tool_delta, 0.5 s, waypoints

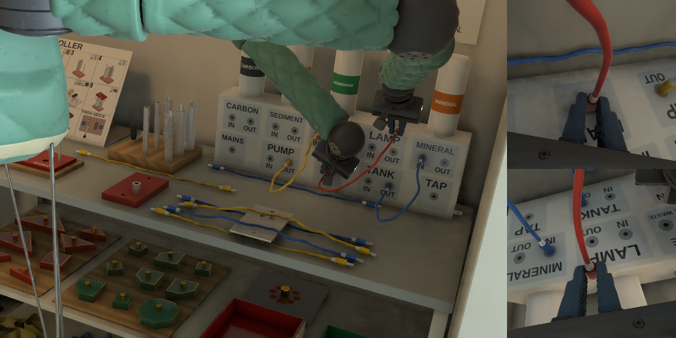R 401 471 1538, 24 77 60, -93 0 38, 12. L 259 632 1622, -5 70 71, -85 -41 34, 13. Base. Camera 1535, 3 37 93, 100 -9 0

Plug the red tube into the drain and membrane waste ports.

R500500500500500501488 L499500502499499498510 B500500500
